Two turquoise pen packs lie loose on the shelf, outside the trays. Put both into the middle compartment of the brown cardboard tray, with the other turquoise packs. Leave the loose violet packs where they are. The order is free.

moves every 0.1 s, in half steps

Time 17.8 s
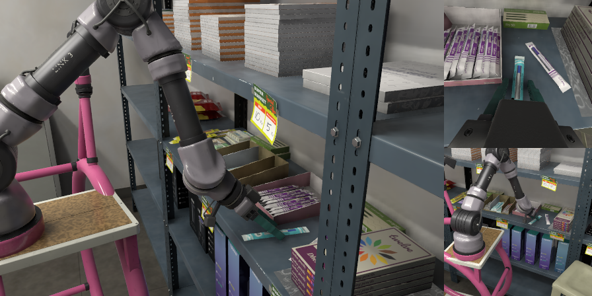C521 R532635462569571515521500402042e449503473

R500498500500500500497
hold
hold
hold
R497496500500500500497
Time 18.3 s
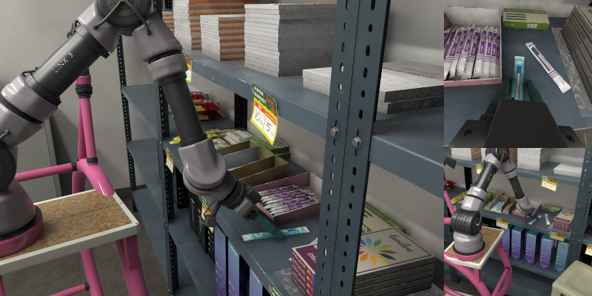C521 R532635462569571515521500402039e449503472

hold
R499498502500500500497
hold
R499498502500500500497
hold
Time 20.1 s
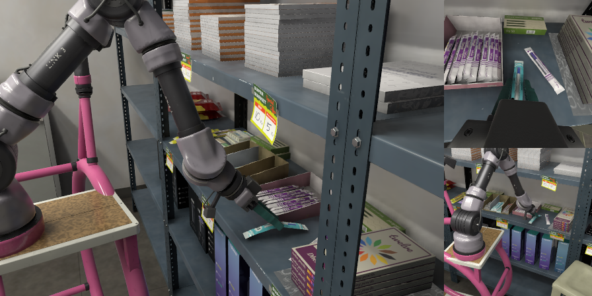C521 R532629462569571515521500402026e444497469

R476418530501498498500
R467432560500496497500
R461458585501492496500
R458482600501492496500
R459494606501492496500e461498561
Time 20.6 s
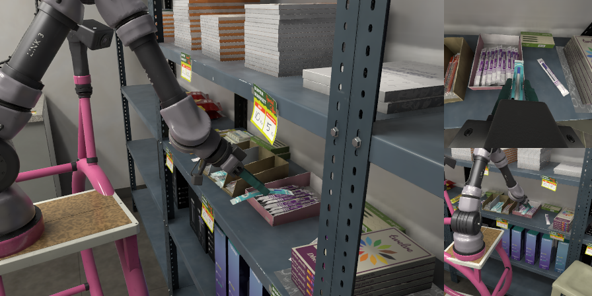C521 R524613478570569519526500403026e428487474

R458496607501492496500e462502564
R458496607503492495500e460502560
R458496607503492495500e459504557
R458496607501490496500e458506556
R458496607501490496500
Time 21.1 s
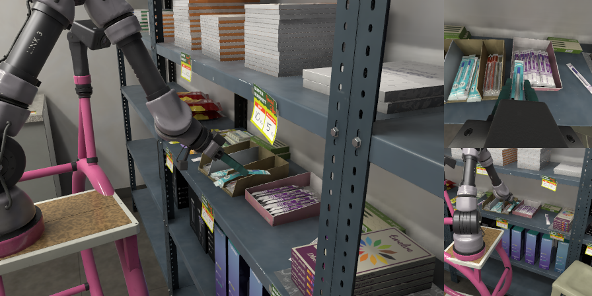C521 R512613506571566525533500406026e417487489

R458494607502492494500
R459494606502492494500
R459496601501492496500
R462496591502492497500e455514546
R472496571502494497500e464512536
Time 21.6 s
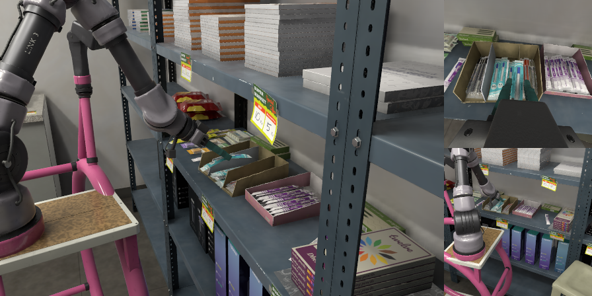C521 R502612531571563531539500408026e404490502

R481496548
R491498523
R494498508500498500500
hold
hold
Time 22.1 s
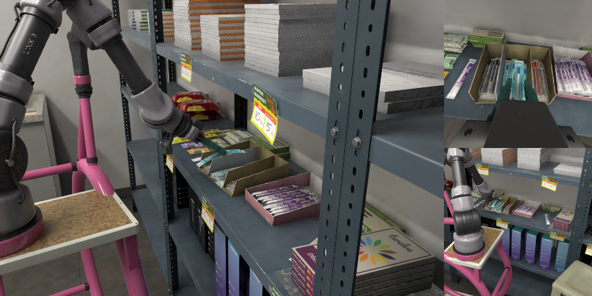C521 R499611539571562533542500409026e401491505

R514508505
R531516512
R550526523
R559532527
R556536525
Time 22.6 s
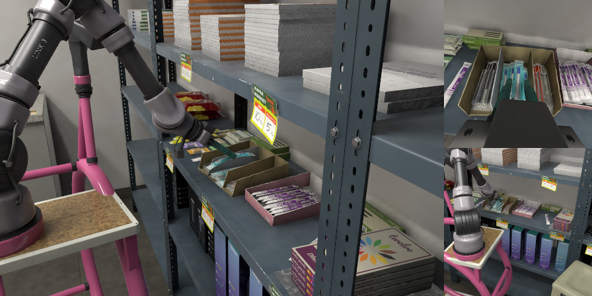C521 R508617543571562533542500409026e409497509

R543536519
R526534511499500502500
R513534507498500503500
R502532504497500505500
R500528500
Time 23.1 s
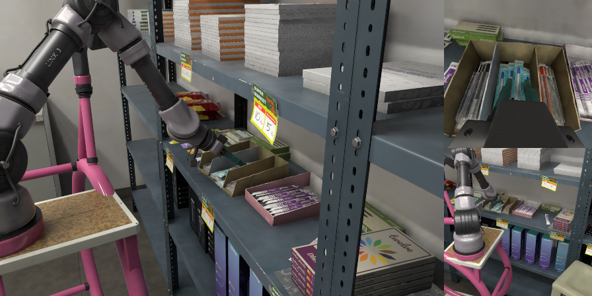C521 R515626546570564532541500409026e417505514

R498516499500500503500
R499504502
hold
hold
R498498499498500499509
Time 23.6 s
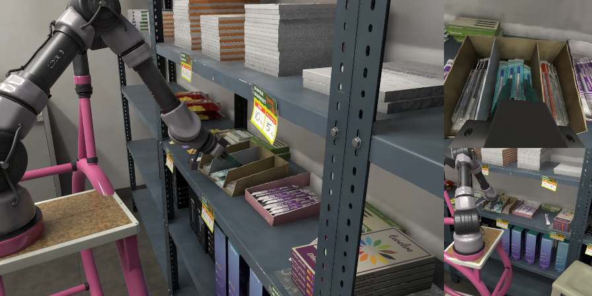C521 R515629547569565532541500409026e419507514

hold
R497498500
hold
hold
hold
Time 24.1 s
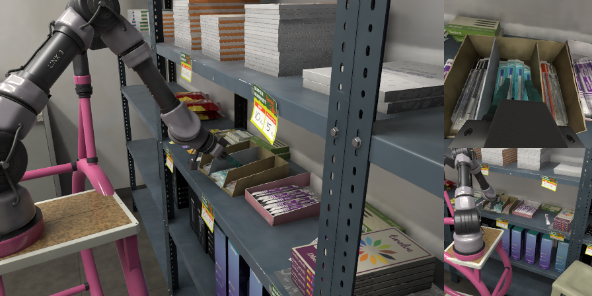C521 R515629546569565531541500409035e418507514

R497496500
R492482497
R483468493
R464456484
R445452478500500500540e449452476
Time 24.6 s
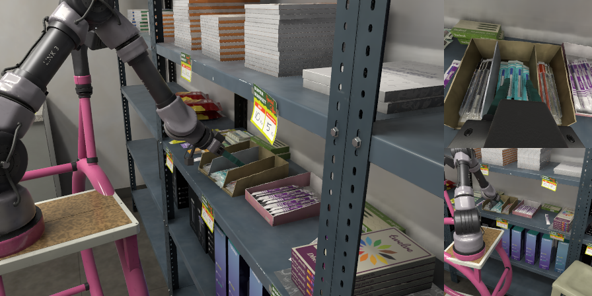C521 R512623545569565531541500409035e414502511

R426448469500500500540e438444470
R417450465500500500540e431444466
R410454460500500500540e429446462
R410460460e429450459
R414466463e434456458
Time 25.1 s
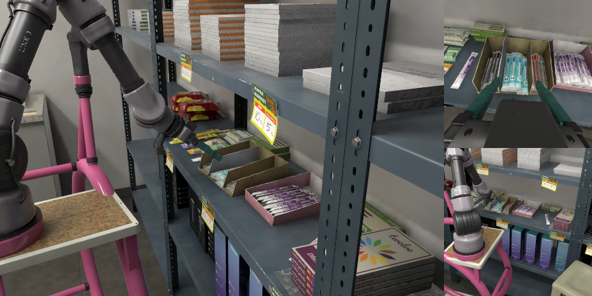C521 R490611535569565532542500409080e397487501

R423472467e440462460
R441478475e454472467
R461484482e470482476
R481492492
R493498500
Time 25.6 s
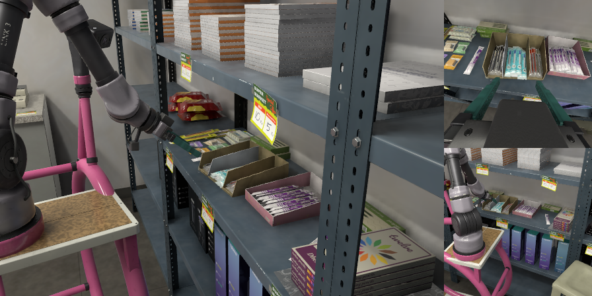C521 R477606529569565532542500409080e386481493

R499500502
hold
hold
hold
hold
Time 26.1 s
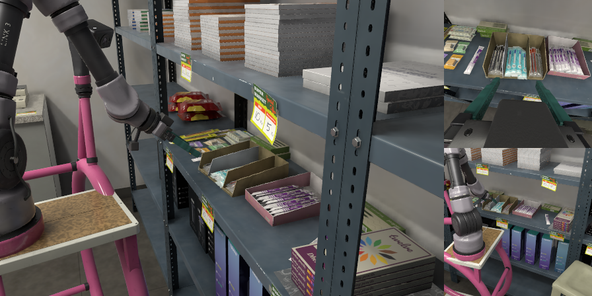C521 R477606529569565532542500409080e386481494

hold
hold
hold
hold
hold
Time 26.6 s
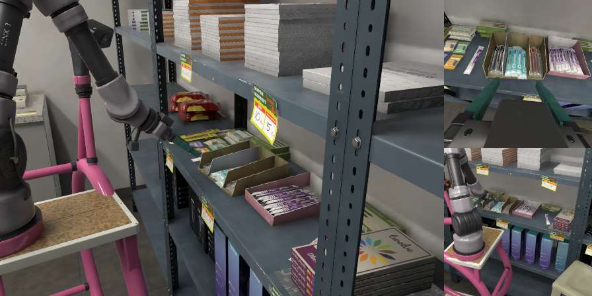C521 R477606529569565532542500409080e386481494

done
